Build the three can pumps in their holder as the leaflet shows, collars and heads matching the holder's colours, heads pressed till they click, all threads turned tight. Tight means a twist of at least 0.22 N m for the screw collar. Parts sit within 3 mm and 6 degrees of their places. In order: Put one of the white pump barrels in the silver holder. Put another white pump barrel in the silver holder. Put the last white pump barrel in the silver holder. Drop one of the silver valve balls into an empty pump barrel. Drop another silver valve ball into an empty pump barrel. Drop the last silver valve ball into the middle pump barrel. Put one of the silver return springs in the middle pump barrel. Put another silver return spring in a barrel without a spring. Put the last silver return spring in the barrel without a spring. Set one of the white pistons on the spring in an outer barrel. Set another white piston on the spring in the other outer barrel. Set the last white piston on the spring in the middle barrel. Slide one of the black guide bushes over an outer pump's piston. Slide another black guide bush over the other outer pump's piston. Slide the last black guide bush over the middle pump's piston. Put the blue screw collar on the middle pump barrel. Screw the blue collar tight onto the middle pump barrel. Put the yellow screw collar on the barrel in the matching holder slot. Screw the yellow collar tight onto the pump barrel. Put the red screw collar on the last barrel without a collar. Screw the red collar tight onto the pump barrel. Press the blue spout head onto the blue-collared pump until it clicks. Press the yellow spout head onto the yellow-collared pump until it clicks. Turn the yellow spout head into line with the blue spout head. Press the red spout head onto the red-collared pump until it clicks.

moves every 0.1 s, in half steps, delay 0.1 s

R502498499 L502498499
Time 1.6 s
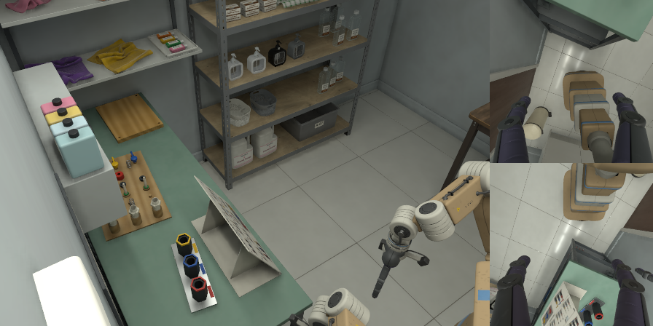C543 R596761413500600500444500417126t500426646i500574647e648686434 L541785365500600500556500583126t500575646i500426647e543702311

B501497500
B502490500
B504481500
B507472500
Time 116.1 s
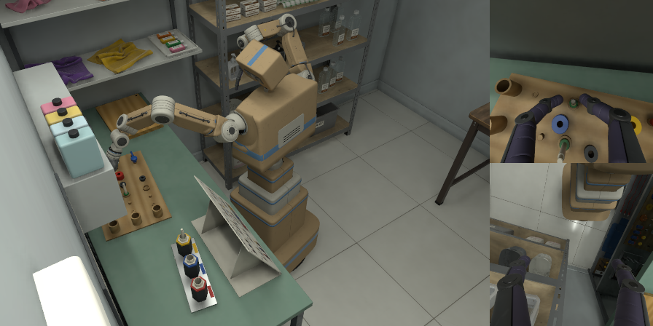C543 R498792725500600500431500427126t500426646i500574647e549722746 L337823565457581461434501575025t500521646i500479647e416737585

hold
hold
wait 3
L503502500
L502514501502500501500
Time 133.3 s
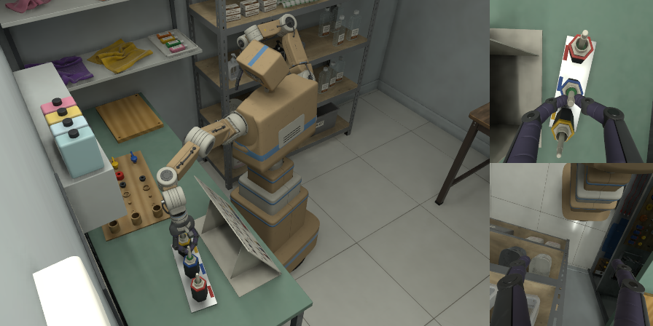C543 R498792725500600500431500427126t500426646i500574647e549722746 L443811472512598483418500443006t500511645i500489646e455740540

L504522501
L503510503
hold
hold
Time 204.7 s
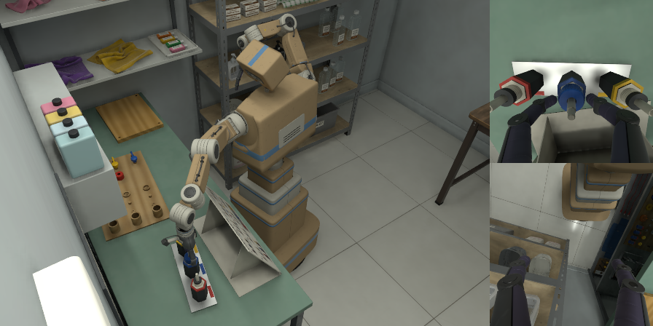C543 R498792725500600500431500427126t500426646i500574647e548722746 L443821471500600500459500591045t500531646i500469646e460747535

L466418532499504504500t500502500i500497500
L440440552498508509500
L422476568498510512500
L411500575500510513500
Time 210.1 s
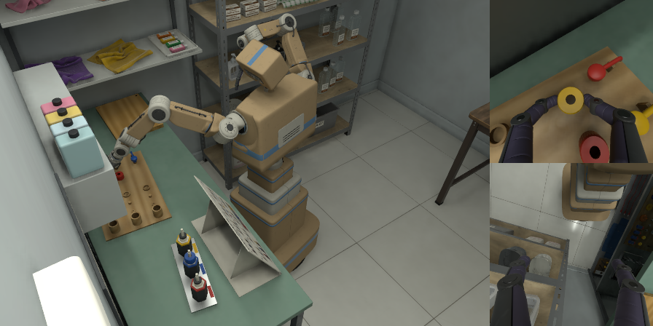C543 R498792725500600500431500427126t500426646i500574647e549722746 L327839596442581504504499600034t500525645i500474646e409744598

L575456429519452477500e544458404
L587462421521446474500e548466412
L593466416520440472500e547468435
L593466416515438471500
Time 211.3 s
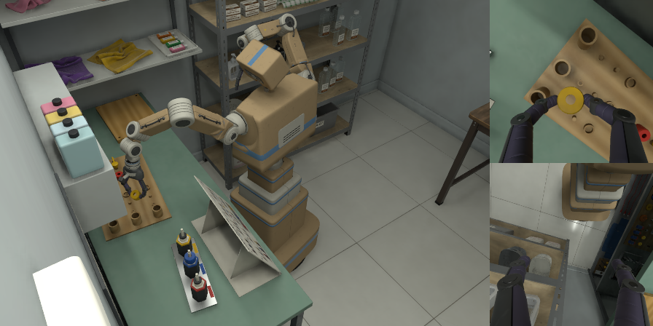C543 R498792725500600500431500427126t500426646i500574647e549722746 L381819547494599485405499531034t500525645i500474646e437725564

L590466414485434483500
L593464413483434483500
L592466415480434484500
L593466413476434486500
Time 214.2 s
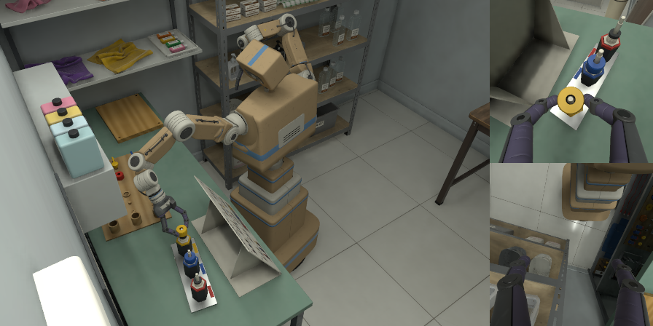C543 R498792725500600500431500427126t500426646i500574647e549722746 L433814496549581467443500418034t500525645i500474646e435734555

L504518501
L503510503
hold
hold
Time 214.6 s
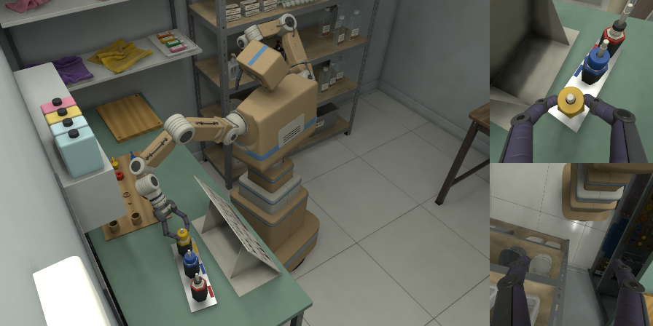C543 R498792725500600500431500427126t500426646i500574647e549722746 L433819496549581467443500418034t500525645i500474646e435736553

hold
Lt500488496i500518494
Lt500501500i500501500
Lt500502500i500498500
Lt500504500i500496500
Lt500506500i500494500
Lt500506500
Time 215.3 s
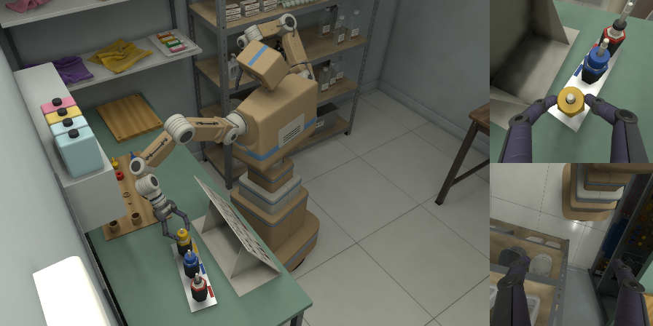C543 R498792725500600500431500427126t500426646i500574647e549722746 L433819496549581467443500418041t500529645i500470646e435736553

Li500497500
hold
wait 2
L504498498502498507500
L504496498503494513500
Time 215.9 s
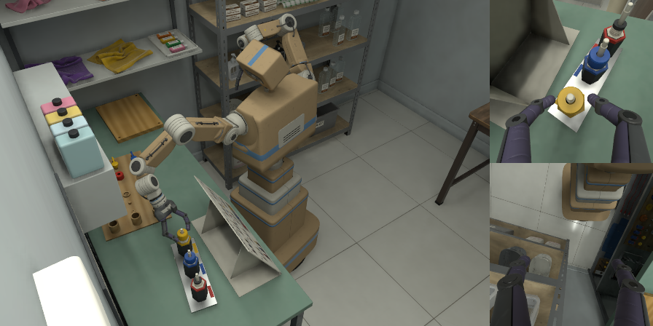C543 R498792725500600500431500427126t500426646i500574647e549722746 L433819496549581467443500418050t500534645i500467646e435736553

L506494499504488521500t500500501
L506494499507484526500
L507496498510482532500
L507496498512480533500
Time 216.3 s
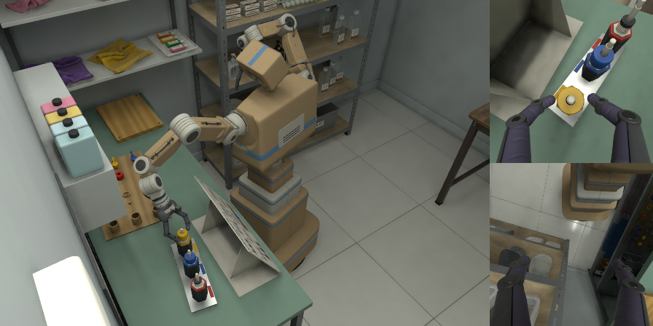C543 R498792725500600500431500427126t500426646i500574647e549722746 L433819496540588473450496413050t500534646i500467646e443734550

L507496498512478533500
L507494498513478531500
L507496498515478530500
L507496498515478530500
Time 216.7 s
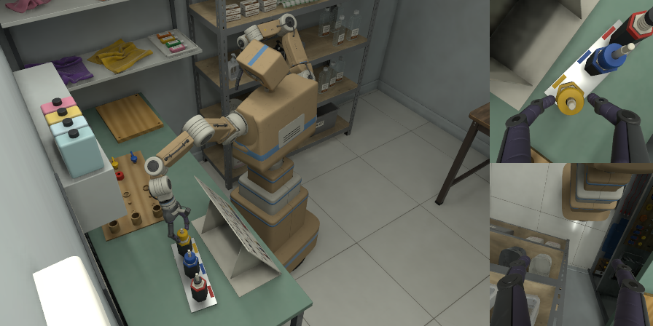C543 R498792725500600500431500427126t500426646i500574647e549722746 L434819496524596484463493407050t500534646i500467646e456732545

L507496498514480527500
L507496498512482523500
L504496498510488516500
L503496500507486511500
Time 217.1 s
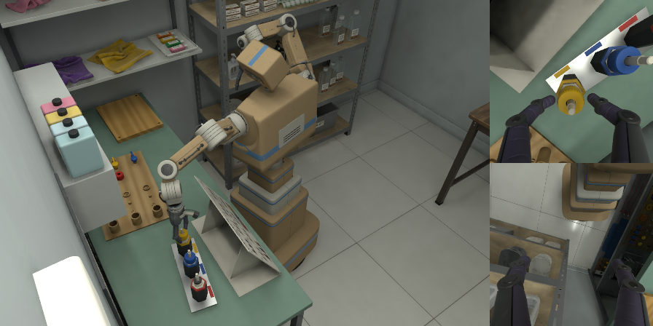C543 R498792725500600500431500427126t500426646i500574647e548722746 L434819496506600496478498402050t500534646i500467646e466734541

L502498501503456505500
L503498500502420501500
L503498500500400500500
L502496501500396500500
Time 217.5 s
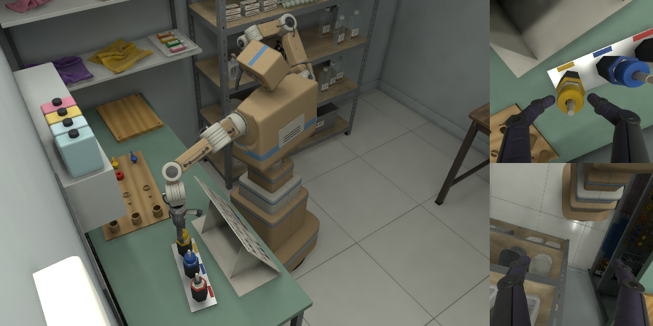C543 R498792725500600500431500427126t500426646i500574647e548722746 L434819496499600501511501401050t500534646i500467646e469736539

L504496501501398498500e499514492
L504498501501396498500e494506498
L503498500501396498500e494502501
L502496501500396500500e497502500
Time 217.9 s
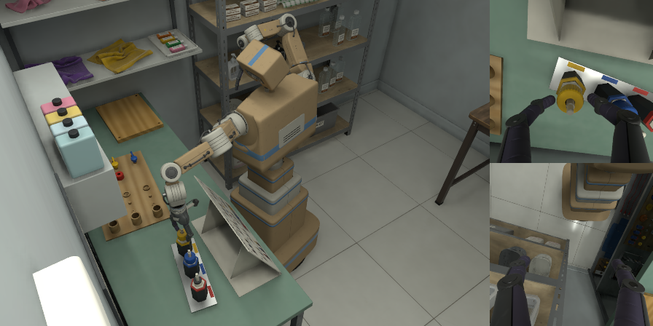C543 R498792725500600500431500427126t500426646i500574647e548722746 L434819496500600500575500434050t500534646i500467646e470739537

L503496500500396500500e497500500
L503498500500396500500e497498500
L503498500502396501500e498500499
L502498501502398501500e498502499
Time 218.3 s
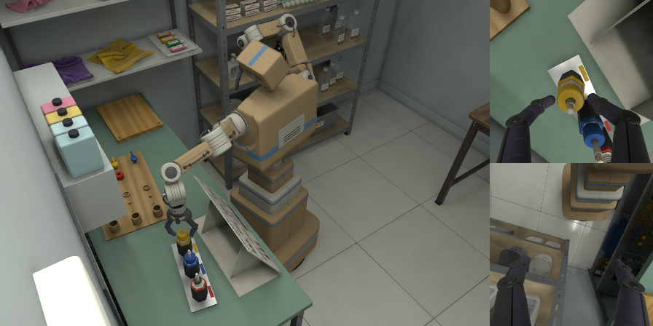C543 R498792725500600500431500427126t500426646i500574647e548722746 L434819496500600500600500504050t500534646i500467646e470739537

L503496500500396500500e497500500
L503496500500394500500t500494500i500504501e498502499
L503496500500396500500e498502499
L503498500500402500500t500494500i500505500
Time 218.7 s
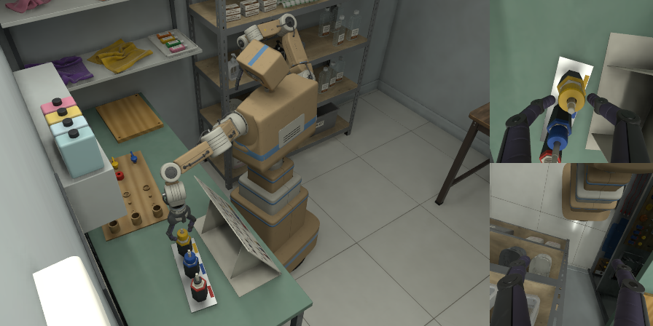C543 R498792725500600500431500427126t500426646i500574647e548722746 L434819496500600500572500570048t500532646i500467646e470739537

L502498501500440500500t500494500i500506500
L502498501502476501500t500499500i500506500
Lt500498500i500501500
L502498501500500500500t500489497i500513496
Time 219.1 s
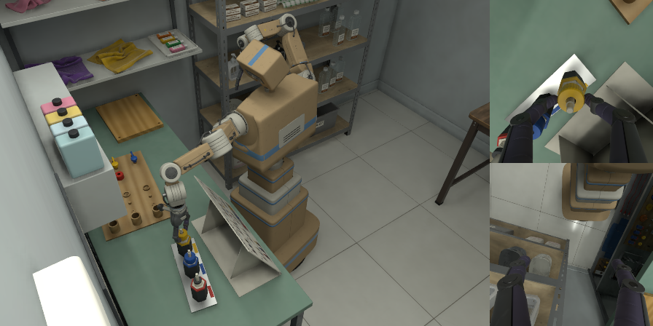C543 R498792725500600500431500427126t500426646i500574647e548722746 L434819496500600500532500595038t500527647i500472647e470740536

Lt500479493i500526490
Lt500474489i500535484
L503496500500508500500i500534485
L501496498499546502500t500475490i500535485e495486509
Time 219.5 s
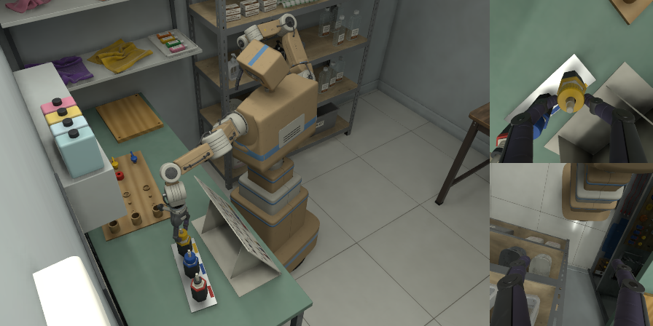C543 R498792725500600500431500427126t500426646i500574647e548722746 L434819496500600500532500595035t500525646i500474646e470740536

L500496500499588502500
L502496501499612502500
L502498501500618500500
L502498501500616500500
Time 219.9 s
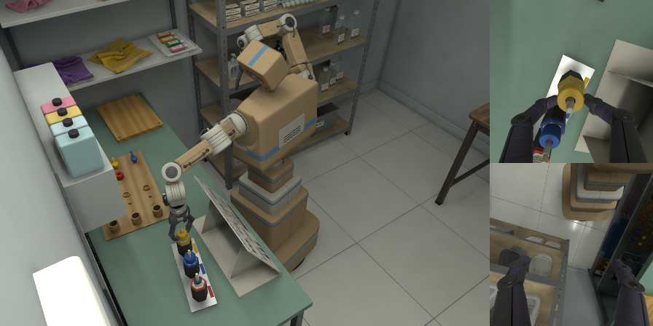C543 R498792725500600500431500427126t500426646i500574647e548722746 L434819496500600500575500566034t500525646i500474646e469737539

L502498501499616502500
L503496500500616503500
L504496501500614500500
L504498501500616500500
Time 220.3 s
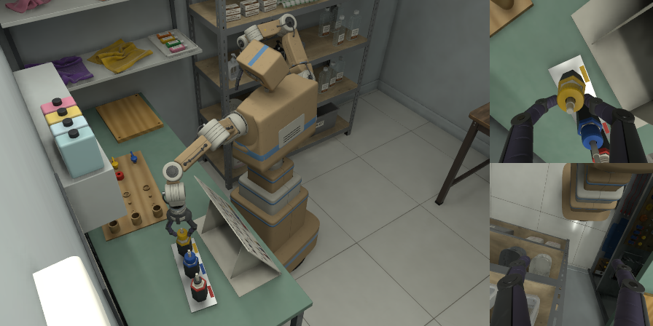C543 R498792725500600500431500427126t500426646i500574647e548722746 L434819496499600500599501489034t500525646i500474646e468733542

L503498503499618502500
L503498503499614502500
L504496501499612502500
L504496501500616500500
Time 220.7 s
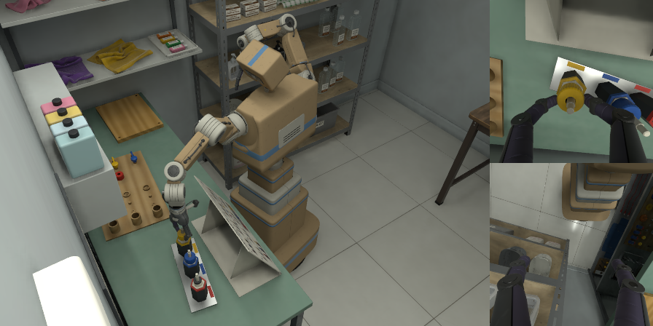C543 R498792725500600500431500427126t500426646i500574647e548722746 L434820496500600500558501419034t500525646i500474646e465729545

L506498499500616500500
L506498499499614502500
L506498499499614502500e476492514
L504498498499618502500
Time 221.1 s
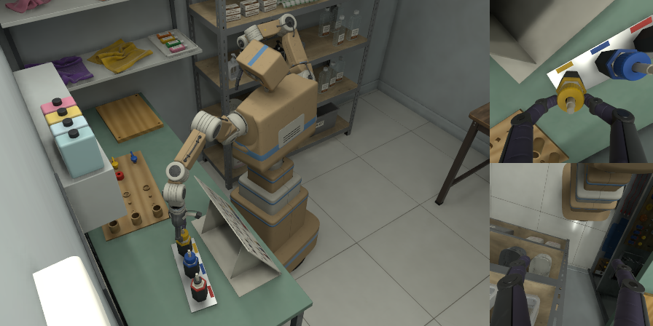C543 R498792725500600500431500427126t500426646i500574647e549722746 L434820496500600501480501402034t500524646i500474646e461727547

L504498498499616502500
L505496497499614502500
L505496497499616502500
L504498495499614502500
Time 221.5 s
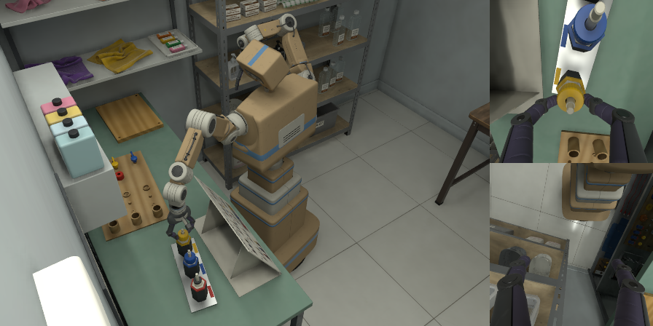C543 R498792725500600500431500427126t500426646i500574647e549722746 L434820496500600501413500450034t500524646i500474646e456726550

L504498495499614502500
L504498495499616502500
L504498495499616502500
L501496496497614503500
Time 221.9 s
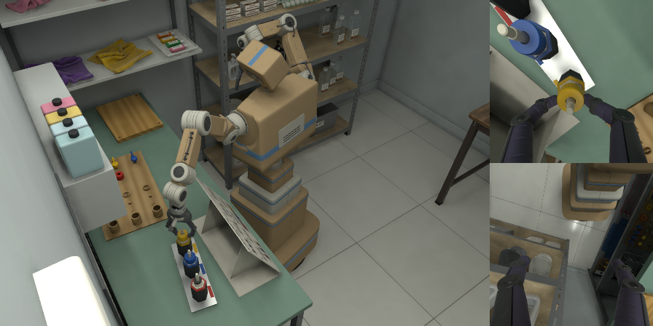C543 R498792725500600500431500427126t500426646i500574647e548722746 L434820496500600501405500530034t500525646i500474646e452727551

L501496496497608503500t500481493i500527490
L501498496499568502500t500493498i500510498
L500496497499526502500t500501500i500499500
L500496497t500503500i500497500
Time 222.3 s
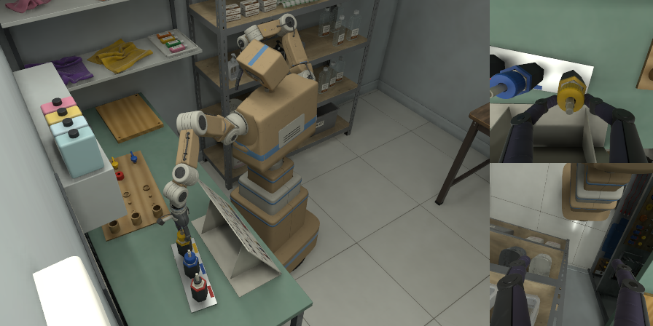C543 R498792725500600500431500427126t500426646i500574647e548722746 L435820496500600501447499585035t500525646i500473646e448729552

Lt500505500i500496500
Lt500508500i500494500
Li500496500
L503496500500500500500t500503500
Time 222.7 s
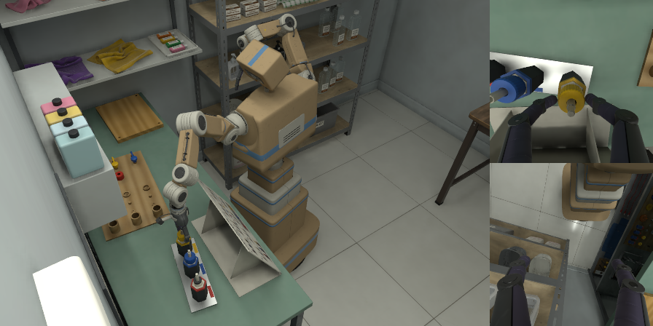C543 R498792725500600500431500427126t500426646i500574647e548722746 L434820496499600500449499586046t500531646i500469647e447729552

hold
L503498500
hold
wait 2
L503496500500456500500
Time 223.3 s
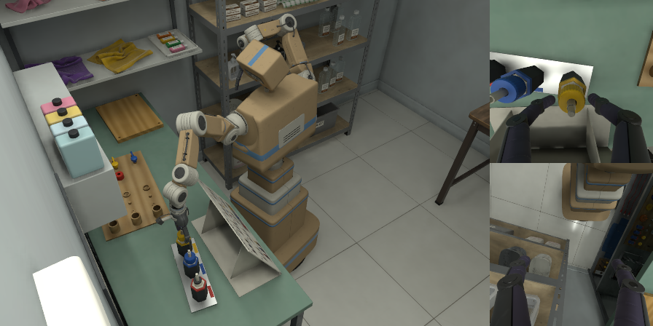C543 R498792725500600500431500427126t500426646i500574647e548722746 L434820496499600500449499586051t500534646i500467647e447729552

L503496500500414500500
L502496501500394500500
L503498503501396498500
L503498500501392498500
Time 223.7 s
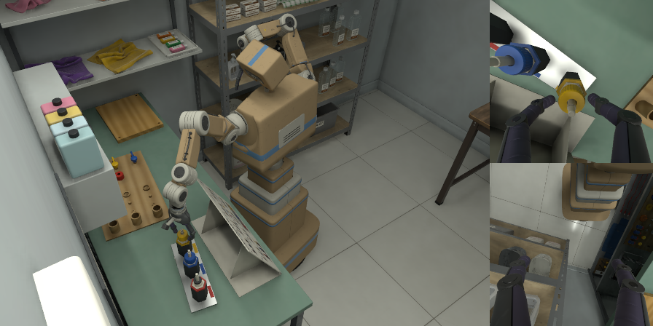C543 R498792725500600500431500427126t500426646i500574647e548722746 L434820496499600500410499544051t500534646i500467647e450728551

L503498500500392500500
L503496500500392500500
L502496501500394500500
L502496501500392500500
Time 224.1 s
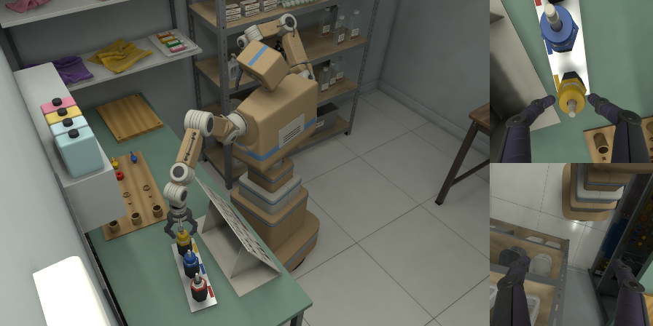C543 R498792725500600500431500427126t500426646i500574647e548722746 L434820496499600501405499467051t500534646i500467647e455727550

L503496500501396498500
L503498500501394498500
L503498500500394500500
L502496501500392500500
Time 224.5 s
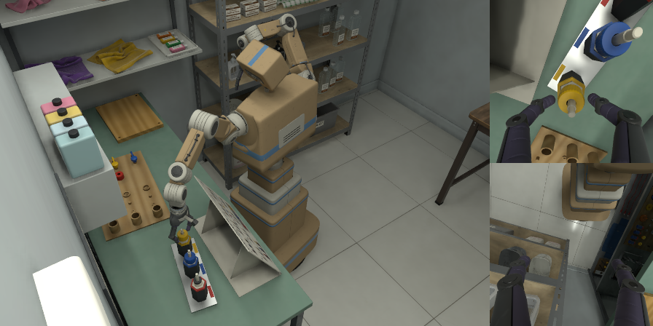C543 R498792725500600500431500427126t500426646i500574647e548722746 L434820496499600501454500411051t500534646i500467647e459727548

L502496501501394498500
L503498500501394498500
L503498500501392498500
L503496500500392500500
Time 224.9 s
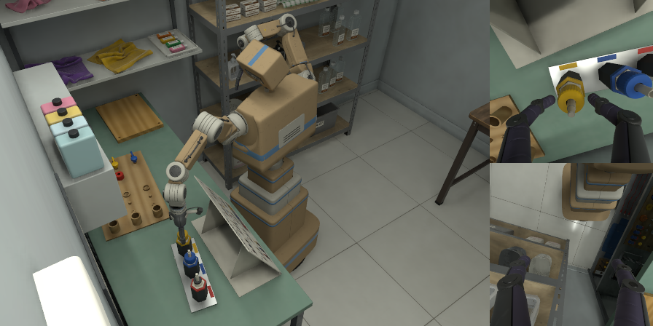C543 R498792725500600500431500427126t500426646i500574647e548722746 L434820496499600500529501404051t500534646i500467647e463728546

L502496501500392500500
L503496500500394500500
L503498500501394498500t500495500i500505500
L503498500501396498500
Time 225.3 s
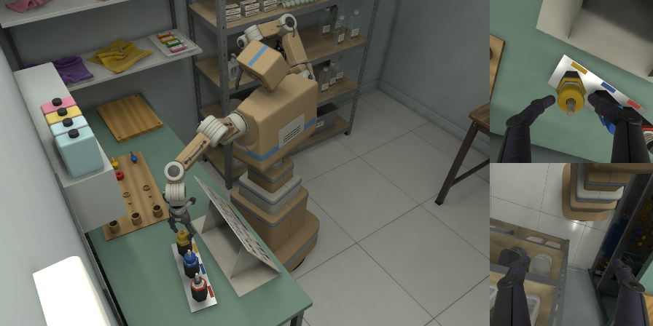C543 R498792725500600500431500427126t500426646i500574647e548722746 L434820496499600500588501452051t500534646i500467647e467731543

L502498501502402501500t500495500i500505500
L502498501502436501500t500495500i500505500e502508494
L503496500500474500500t500495500i500505500
Lt500499500i500501500
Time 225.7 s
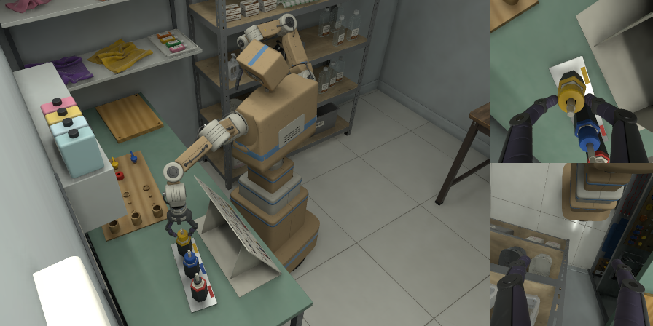C543 R498792725500600500431500427126t500426646i500574647e548722746 L434820496499600501600501507039t500528646i500472647e469734541

Lt500491497i500514496
L503498500500508500500t500482494i500527490
L503498500500546500500t500476490i500535484
L503498500500588500500i500534485
